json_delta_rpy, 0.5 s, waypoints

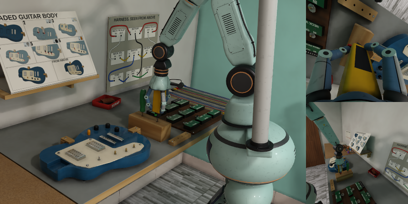R 314 -80 86, 0 -2 -100, 51 86 -1, 41, tips 0 -26 145, 30 11 146, -23 16 146. Base. Camera 53 1299 626, 19 -92 -34, -97 -23 7

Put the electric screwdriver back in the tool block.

{"arm": {"position": {"x": 0.0, "y": 0.0, "z": 13.6}, "rotation": {"roll": 0.0, "pitch": 0.1, "yaw": 1.0}, "grip": 0.50, "thumb": {"thumb_x": 0.0, "thumb_y": -16.1, "thumb_z": 1.1}, "index": {"index_x": 8.4, "index_y": 10.5, "index_z": 0.2}, "middle": {"middle_x": -14.9, "middle_y": 7.1, "middle_z": 0.2}}, "base": {"forward": 0.1, "left": 0.0, "turn_left": 0.0}}
